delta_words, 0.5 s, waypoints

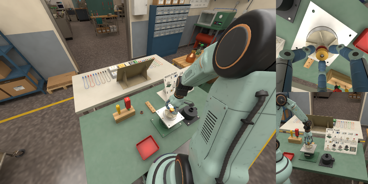R 252 574 378, 0 100 0, -87 0 -50, 35, tips 0 -25 147, 22 13 146, -22 13 146. Base. Camera 790, 0 72 69, 100 0 0

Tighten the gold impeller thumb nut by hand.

R up 1 ccw 37 close 1t500501500i500500500m501499500
